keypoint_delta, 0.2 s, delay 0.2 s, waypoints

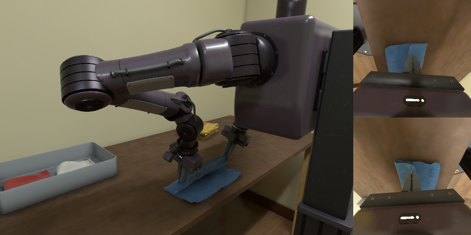R 225 396 922, -31 95 8, 69 28 -67, 2. L 25 396 722, -9 95 30, -69 -28 67, 2. Base. Camera 1271, 0 25 97, 100 -2 0

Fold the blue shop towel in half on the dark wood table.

R504506497502501499496499505 L505506495494497505501500499 B500500500
